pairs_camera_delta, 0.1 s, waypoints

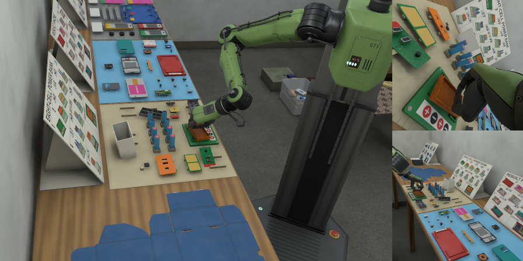R 5 -12 1527, -25 41 88, -95 5 -30, 0, tips 18 37 107, 20 51 108, 6 43 74, -10 40 66. Base. Camera 922, 10 -80 -59

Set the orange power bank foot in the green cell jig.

position x=+2 y=-19 z=-14 rotation rx=+0.0 ry=+0.3 rz=-0.1 thumb thumb_x=+0 thumb_y=+6 thumb_z=+0 index index_x=+0 index_y=+0 index_z=+0 middle middle_x=+0 middle_y=+0 middle_z=+0 ring ring_x=+0 ring_y=+0 ring_z=+0 | base forward=+0 left=+0 turn_left=+0.0
